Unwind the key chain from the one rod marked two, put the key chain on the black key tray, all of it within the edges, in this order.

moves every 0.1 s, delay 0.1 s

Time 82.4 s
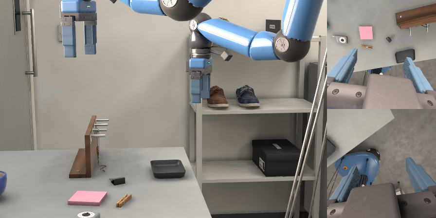C509 R530564675500600500534500594094e587518620 L449522589500600500534500594094e510489544

hold
R500502500 L500503500
R500509500e500509500 L500510500e500509500
R500518500e500518500 L501517500e500518500
R500522500e500522500 L500522500e500522500
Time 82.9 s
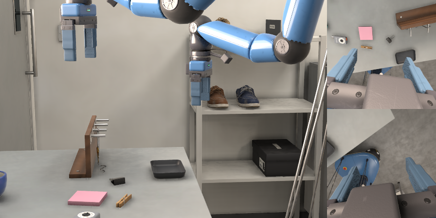C509 R530568675500600500534500594094e587519620 L449526589500600500534500594094e510490544

R500522500e500521500 L499522500e500521500
R500518500e500520500 L500518499e500520500
R500511500e500515500 L501510499e499515500
L501503500
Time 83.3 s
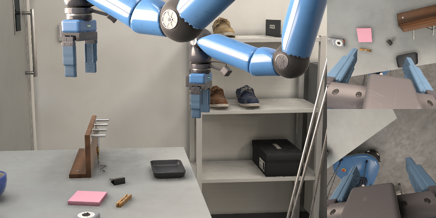C509 R530577675500600500534500594094e587529620 L449534589500600500534500594094e510500544

hold
hold
R501500499
hold
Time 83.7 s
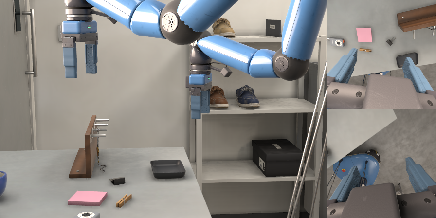C509 R530577675500600500534500594094e587530620 L449534589500600500534500594094e510501544

R498500498500500501460
R493500496500499502460
R485501491501497505460
R475501485502495508500
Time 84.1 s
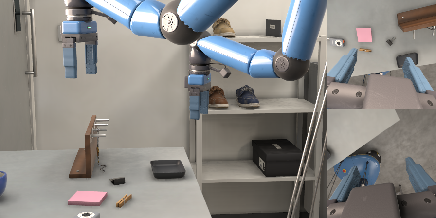C509 R527577673498600500533501594089e587530620 L449535589500600500534500594094e510501544

R467502480502494510460
R461502476501493512460
R458502473501492514462
R457502473502492515500
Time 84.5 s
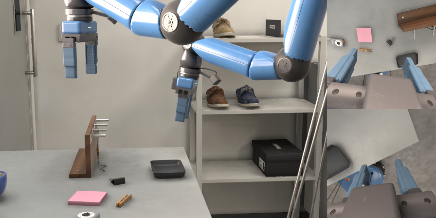C509 R512578664482598502523503597054e587531617 L449535589500600500534500594094e510501544

R457502473502492514500
R457501473502491514500
R457501473502491515500
R457501473502492515500
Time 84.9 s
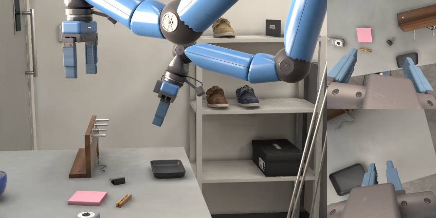C509 R493579652461592501510503600016e586531614 L449535589500600500534500594094e510501544

R459501474501492514500
R464500476501493512500
R471500481501495510500
R480500488501496507500
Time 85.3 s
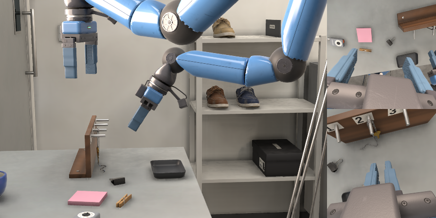C509 R475579641444583498498501600016e583531613 L449535589500600500534500594094e510501544

R489500493501497504500
R496499497500499502500
R500499499500500501500
hold
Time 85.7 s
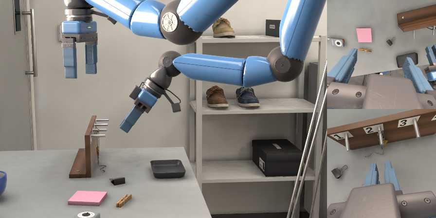C509 R471579639440580497495500600016e581530612 L449535589500600500534500594094e510501544

R500500500
R498502500
R495506500
R491513499
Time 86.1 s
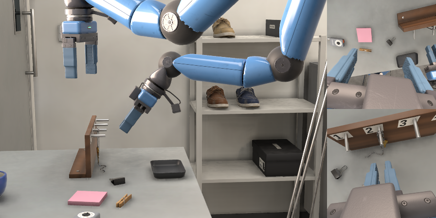C509 R470580639440580497495500600016e581530613 L449535589500600500534500594094e510501544

R485520499
R481524498
R479525498
R481523499
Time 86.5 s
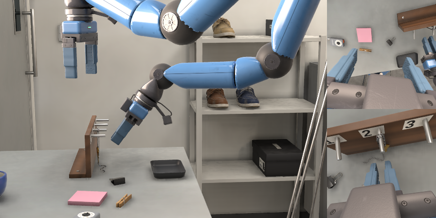C509 R463590638440580497495500600016e574528614 L449535589500600500534500594094e510501544

R483520499
R485516498
R487512499
R490509500
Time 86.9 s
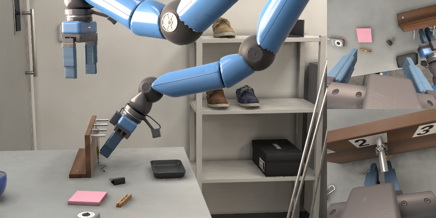C509 R455598638440580497495500600016e563523617 L449535589500600500534500594094e510501544

R493506500
R496503499
hold
R500500500
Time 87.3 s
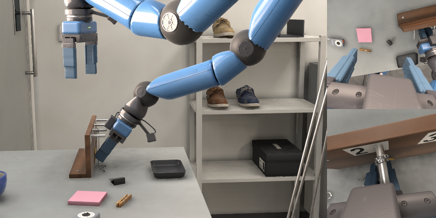C509 R453601637440580497495500600016e557520618 L449535589500600500534500594094e510501544

R500500500500500500484
hold
hold
hold
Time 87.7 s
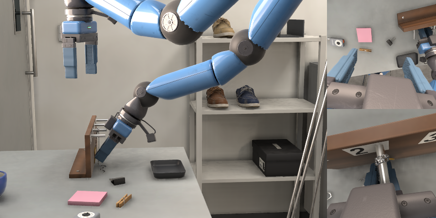C509 R453601638440580497495500600016e557520618 L449535589500600500534500594094e510501544

hold
hold
hold
hold
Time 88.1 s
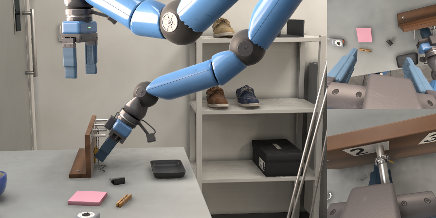C509 R453601638440580497495500600002e557520618 L449535589500600500534500594094e510501544

hold
hold
hold
hold
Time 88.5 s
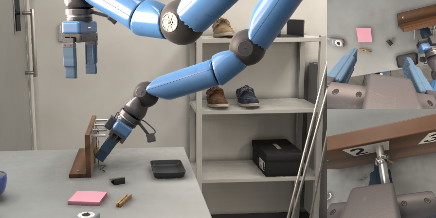C509 R453601638440580497495500600002e557520618 L449535589500600500534500594094e510501544

hold
hold
hold
hold
R507497497
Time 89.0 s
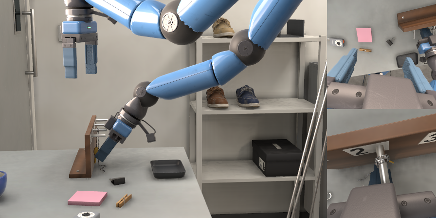C509 R453601638440580497495500600002e557520618 L449535589500600500534500594094e510501544

R513495492
R517490487
R518483483
R514475482
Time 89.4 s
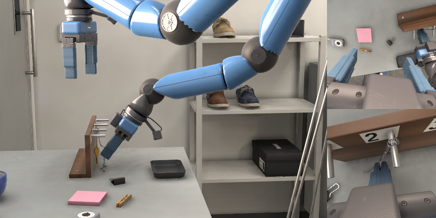C509 R458597633440580497495500600002e565524615 L449535589500600500534500594094e510501544

R508467483
R503462488
R501461496
R499462507
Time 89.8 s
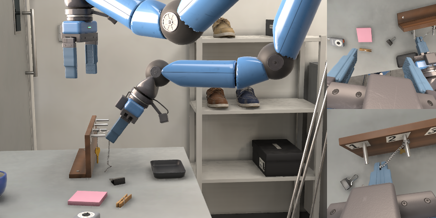C509 R462582627440580497495500600002e574528611 L449535589500600500534500594094e510501544

R499465517
R498472526
R497481534
R497493539
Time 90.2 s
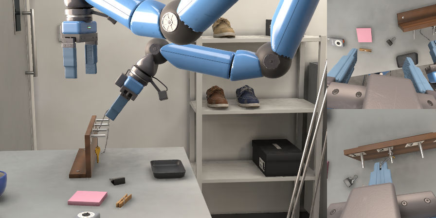C509 R461569636440580497495500600002e573528613 L449535589500600500534500594094e510501544

R498505539
R499518532
R500529523
R500536511
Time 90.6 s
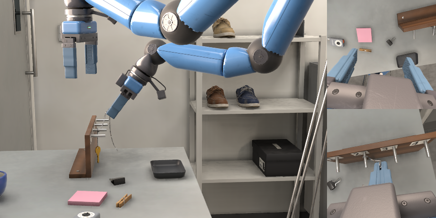C509 R460573651440580497495500600002e569525620 L449535589500600500534500594094e510501544

R501538500
R502535486
R504528474
R505516465
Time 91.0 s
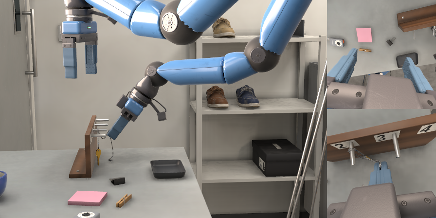C509 R461589649440580497495500600002e567524620 L449535589500600500534500594094e510501544

R505503461
R504489463
R502478468
R500469478
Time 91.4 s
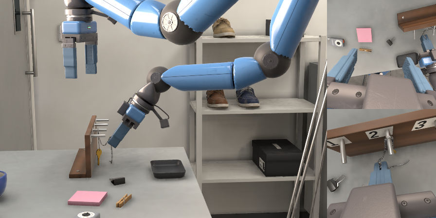C509 R462588633440580498495500600002e573528614 L449535589500600500534500594094e510501544

R499463488
R498460497
R498460506
R497463515
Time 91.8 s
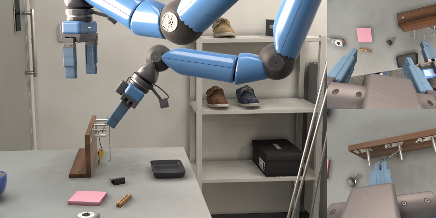C509 R462572629440580497495500600002e575529611 L449535589500600500534500594094e510501544

R496468522
R496474528
R497480530
R500482525
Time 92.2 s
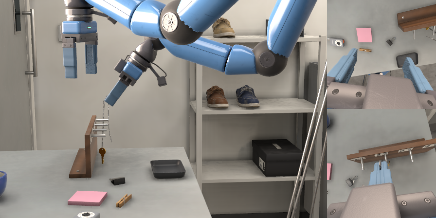C509 R461559639440580497495500600002e571527615 L449535589500600500534500594094e510501544

R504482517
R506483509
R506486504
R504493501
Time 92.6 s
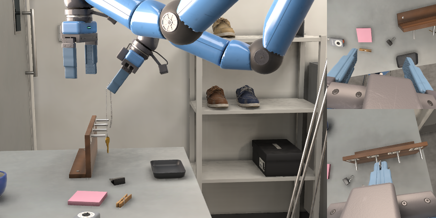C509 R462551646440580497495500600002e569525618 L449535589500600500534500594094e510501544

hold
hold
hold
hold
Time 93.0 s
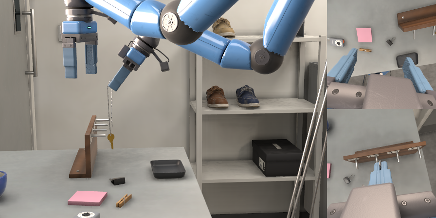C509 R463550646440580497495500600002e569526618 L449535589500600500534500594094e510501544

R501499500
hold
hold
hold
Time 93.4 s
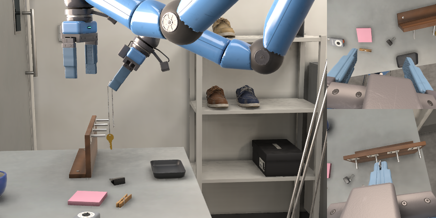C509 R463550646440580497495500600002e569526618 L449535589500600500534500594094e510501544

hold
hold
hold
hold
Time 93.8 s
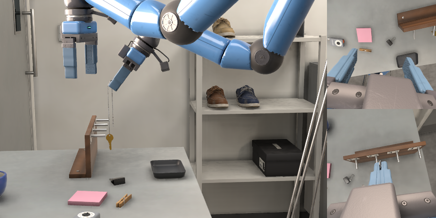C509 R463550646440580497495500600002e569526618 L449535589500600500534500594094e510501544

hold
hold
hold
hold
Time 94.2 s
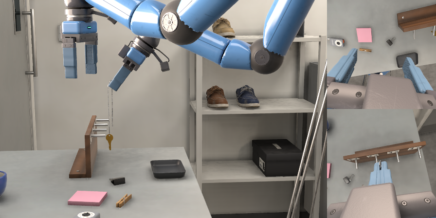C509 R463550646440580497495500600002e569526618 L449535589500600500534500594094e510501544

hold
hold
hold
hold
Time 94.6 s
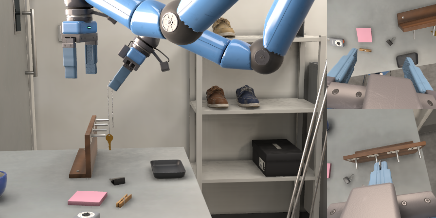C509 R463550646440580497495500600002e569526618 L449535589500600500534500594094e510501544

hold
hold
hold
hold
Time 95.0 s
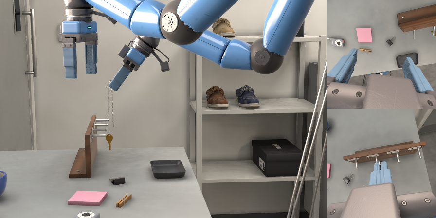C509 R463550646440580497495500600002e569526618 L449535589500600500534500594094e510501544

hold
hold
hold
hold
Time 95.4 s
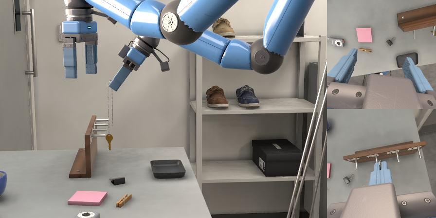C509 R463550646440580497495500600002e569526618 L449535589500600500534500594094e510501544

hold
hold
hold
hold
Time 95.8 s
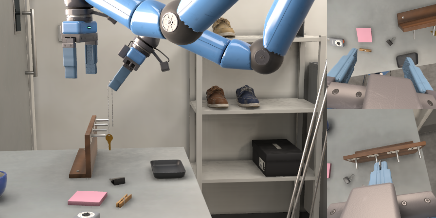C509 R463550646440580497495500600002e569526618 L449535589500600500534500594094e510501544

hold
hold
hold
hold
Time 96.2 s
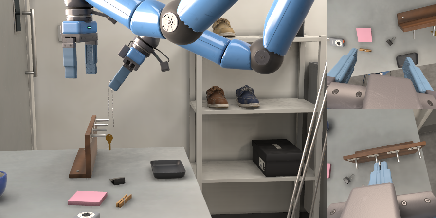C509 R463550646440580497495500600002e569526618 L449535589500600500534500594094e510501544

hold
hold
hold
hold
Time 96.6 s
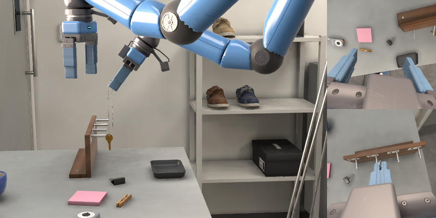C509 R463550646440580497495500600002e569526618 L449535589500600500534500594094e510501544

hold
hold
hold
hold
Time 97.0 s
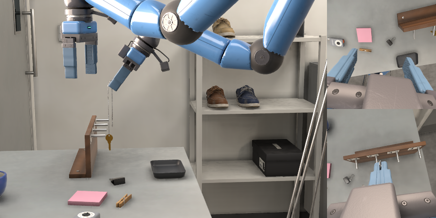C509 R463550646440580497495500600002e569526618 L449535589500600500534500594094e510501544

hold
hold
hold
hold
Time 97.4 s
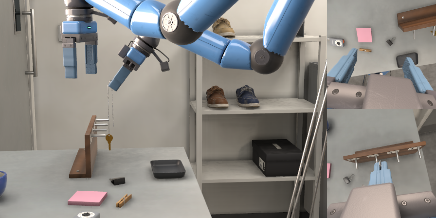C509 R463550646440580497495500600002e569526618 L449535589500600500534500594094e510501544

hold
hold
hold
hold
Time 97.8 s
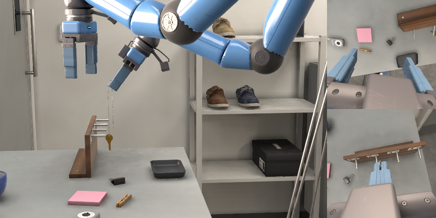C509 R463550646440580497495500600002e569526618 L449535589500600500534500594094e510501544

hold
hold
hold
hold
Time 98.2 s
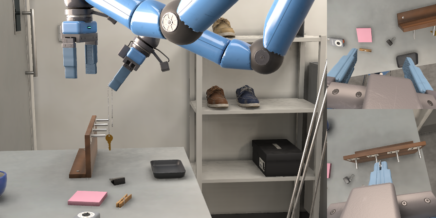C509 R463550646440580497495500600002e569526618 L449535589500600500534500594094e510501544

hold
hold
hold
hold
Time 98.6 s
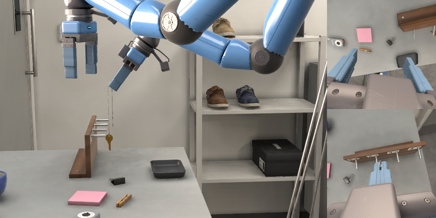C509 R463550646440580497495500600002e569526618 L449535589500600500534500594094e510501544

hold
hold
hold
hold
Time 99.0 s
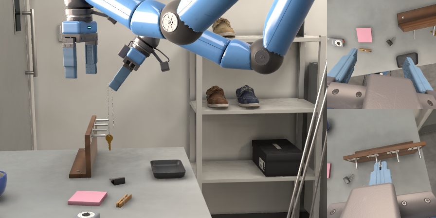C509 R463550646440580497495500600002e569526618 L449535589500600500534500594094e510501544

hold
hold
hold
hold
